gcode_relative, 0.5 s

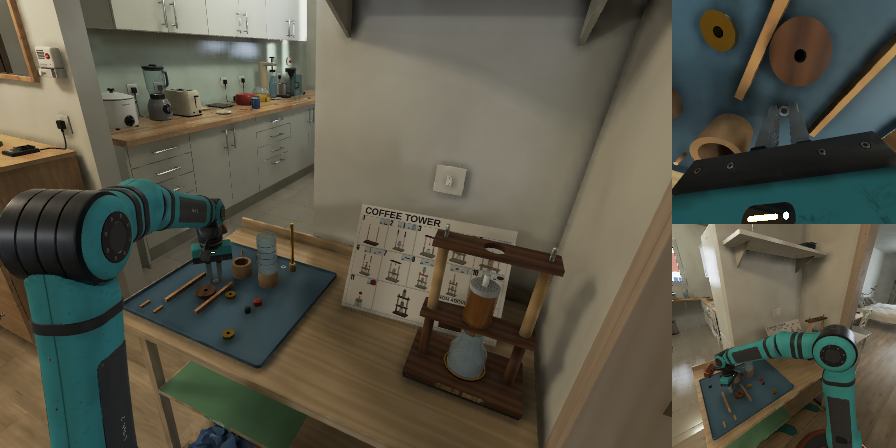R 705 22 16, 0 0 -100, -35 94 0, 14. Base. Camera -217 -338 676, 90 -1 -44, 1 -100 4

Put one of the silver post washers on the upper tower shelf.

G91 G1 X-14.0 Y-32.9 Z59.8 A-0.5 B-0.1 C0.0 S7.4
